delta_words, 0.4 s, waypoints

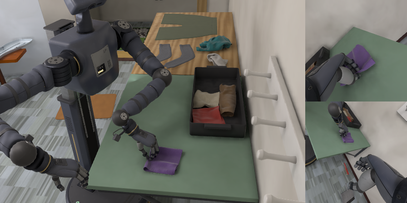R -320 818 758, 0 100 0, 91 0 42, 49, tips 15 15 124, 21 79 125, 4 79 125, -13 80 122, -28 82 110. L -75 1003 1069, 8 100 -3, -95 9 30, 2, tips 15 -39 124, 21 -56 125, 4 -56 125, -13 -53 122, -28 -54 109. Base. Camera 1019, -3 55 83, 100 6 0

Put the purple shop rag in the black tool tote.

R near 1 close 1t500501500i500500500m500500500r500499500l500500500 L right 5 up 11 near 1 tipright 1 close 2t501492497i500506498m501502499r500501499l500501500 B500500500
